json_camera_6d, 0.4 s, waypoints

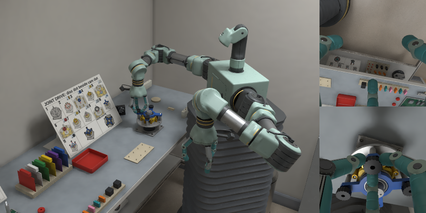R -117 17 1857, -2 88 47, 69 -33 64, 23, tips 0 -20 146, 17 9 147, -17 9 147. L 149 191 1216, -1 88 47, 25 46 -86, 92, tips 0 54 147, 47 -27 147, -46 -27 146. Base. Camera 1004, 1 -88 -47
{"right": {"position": [-0.117, 0.017, 1.857], "rotation": [-0.720, -0.335, 0.608, 0.694, -0.327, 0.641], "gripper": 0.023, "thumb": [0.000, -0.020, 0.146], "index": [0.017, 0.009, 0.147], "middle": [-0.017, 0.009, 0.147]}, "left": {"position": [0.149, 0.191, 1.216], "rotation": [0.969, -0.105, 0.225, 0.248, 0.455, -0.855], "gripper": 0.092, "thumb": [0.000, 0.054, 0.147], "index": [0.047, -0.027, 0.147], "middle": [-0.046, -0.027, 0.146]}, "base": [0.000, 0.000, 0.000]}

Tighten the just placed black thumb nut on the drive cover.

{"right": {"position": [-0.117, 0.016, 1.857], "rotation": [0.238, -0.453, 0.859, 0.971, 0.122, -0.204], "gripper": 0.008, "thumb": [0.000, -0.011, 0.143], "index": [0.006, 0.003, 0.141], "middle": [-0.004, 0.003, 0.141]}, "left": {"position": [0.150, 0.192, 1.216], "rotation": [0.969, -0.105, 0.225, 0.248, 0.455, -0.855], "gripper": 0.092, "thumb": [0.000, 0.055, 0.147], "index": [0.047, -0.027, 0.147], "middle": [-0.046, -0.026, 0.146]}, "base": [0.000, 0.000, 0.001]}
